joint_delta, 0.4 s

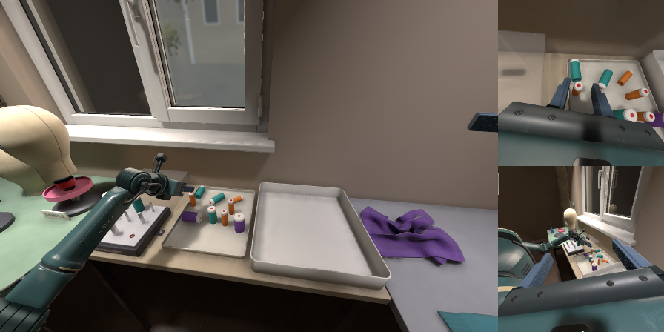R joints 14 52 67 138 -50 83 -4, 235 -274 430, 58 81 -7, 81 -57 17, 110. L joints 44 30 -31 90 -134 64 1, 645 175 108, 68 -36 -64, -47 -88 0, 39. Torso joints 319. Base. Camera 119 -9 492, 86 -9 -50, -10 -99 0

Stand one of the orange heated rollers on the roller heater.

L481476499457484460472500 B500500500
